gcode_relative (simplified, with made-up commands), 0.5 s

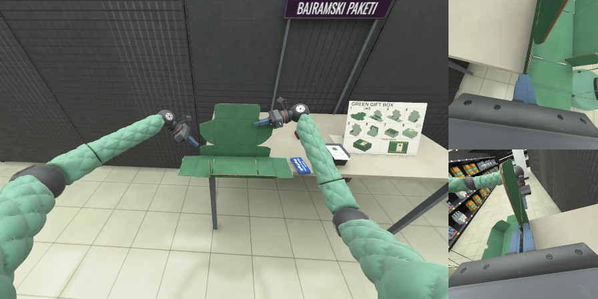R 872 -220 220, 9 95 -29, 99 -11 -6, 3. L 905 99 80, -6 -64 -76, -100 9 1, 0. Base. Camera 148 -5 644, 78 -6 -63, -7 -100 0

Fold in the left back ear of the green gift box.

T1 G91 G1 X-0.2 Y-0.9 Z-1.0 A0.0 B0.0 C0.0 S0.0
T2 G91 G1 X-15.6 Y-31.7 Z-30.3 A1.3 B-0.1 C6.9 S0.0
M100 (base) -0.1 0.1 0.1
